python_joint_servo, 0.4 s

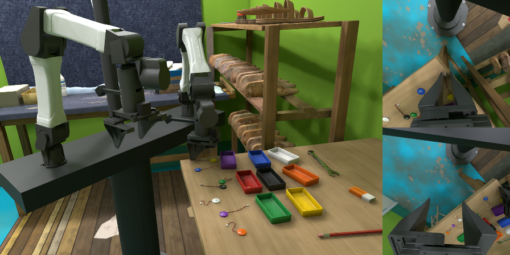R joints 21 9 98 73 90 20, 311 -187 162, 1 0 -100, -1 100 0, 75. L joints 38 28 108 44 90 59, 301 66 12, 0 0 -100, -36 93 1, 17. Camera 946 -594 449, -66 67 -34, 73 68 -5
right.servo_j([0.366, 0.163, 1.705, 1.266, 1.569, 0.355])
right.gripper.move(0.075)
left.servo_j([0.659, 0.495, 1.886, 0.767, 1.571, 1.027])
left.gripper.move(0.017)

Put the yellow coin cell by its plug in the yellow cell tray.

left.servo_j([0.659, 0.495, 1.886, 0.761, 1.568, 1.030])
left.gripper.move(0.000)
